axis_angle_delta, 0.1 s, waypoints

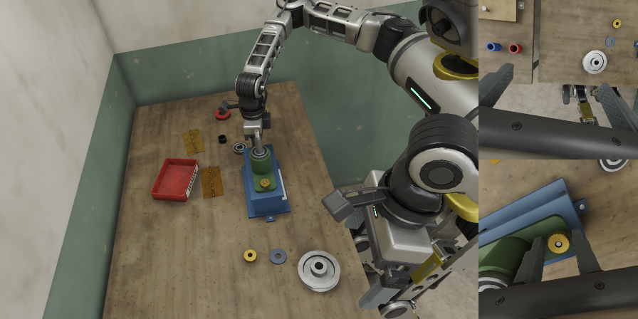R 424 -236 893, 1 3 -100, -31 -95 -3, 35. L 387 310 1168, 27 -7 -96, -26 -97 0, 110. Base. Camera 543 540 1648, -5 -70 -71, -97 21 -14

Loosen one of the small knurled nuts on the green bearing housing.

right position: 0.0 0.0 0.0; rotation: 0.01 0.03 -1.00 55.6
left position: 0.0 0.1 0.0; rotation: -0.16 0.63 0.76 0.7
base: 0.0 0.0 0.0
